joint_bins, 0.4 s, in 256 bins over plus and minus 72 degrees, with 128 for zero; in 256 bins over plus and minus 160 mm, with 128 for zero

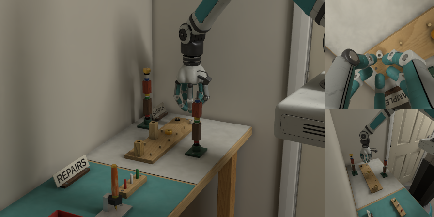R joints 23 54 81 0 45 -30, 634 -239 73, -1 0 -100, 99 12 -1, 24, tips 0 -20 146, 19 -6 146, 12 16 146, -12 17 146, -19 -6 146. Torso joints 824. Camera -236 1257 683, 52 -79 -34, -84 -55 0

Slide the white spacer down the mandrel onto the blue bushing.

128 130 127 128 127 128 39 128 128 128 128 128 128 128 128 128 128 128 128 128 128 128 128
